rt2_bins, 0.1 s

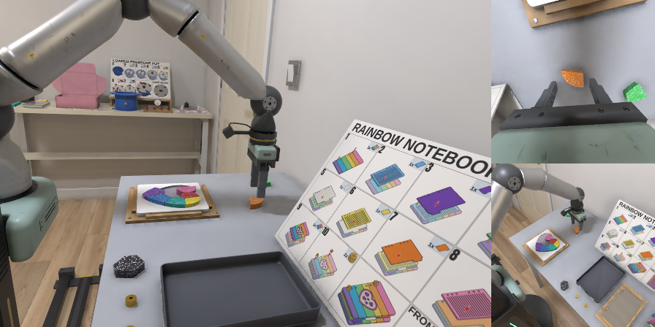R 32 -587 51, 0 0 -100, 100 -9 0, 63. Base. Camera -684 -317 349, 91 -29 -29, -28 -96 8

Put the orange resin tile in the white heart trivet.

0 128 128 126 128 128 128 108 128 128 128
